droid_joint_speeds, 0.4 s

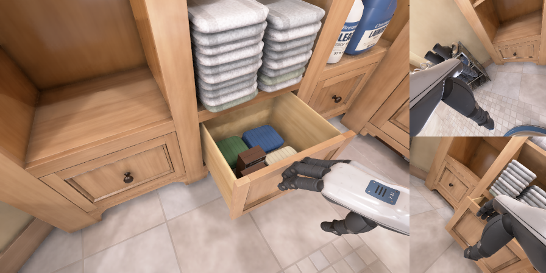R joints -49 18 4 103 109 21 -77, 288 -472 234, 32 -15 -94, 85 -39 35, 111, tips 21 0 177, 30 132 178, 6 133 178, -18 133 173, -39 134 152. L joints -10 -6 -48 134 -37 -99 28, 411 -66 566, 0 0 -100, -100 0 0, 136, tips 21 15 175, 30 -148 177, 6 -149 178, -18 -150 173, -40 -147 146. Torso joints 239. Camera 429 -221 709, 27 -59 -76, -93 -37 -5

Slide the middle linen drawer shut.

[0.23, -0.18, -0.11, -0.30, -0.30, 0.43, 0.44, 0.19, 0.000, 0.000, 0.000, 0.000, 0.000, 0.000, 0.000, 0.000, 0.000, 0.000, 0.000, 0.000, 0.000, 0.000, 0.000, 0.00, 0.00, 0.00, 0.00, 0.00, 0.00, 0.00, 0.00, 0.000, 0.000, 0.000, 0.000, 0.000, 0.000, 0.000, 0.000, 0.000, 0.000, 0.000, 0.000, 0.000, 0.000, 0.000, 0.000]
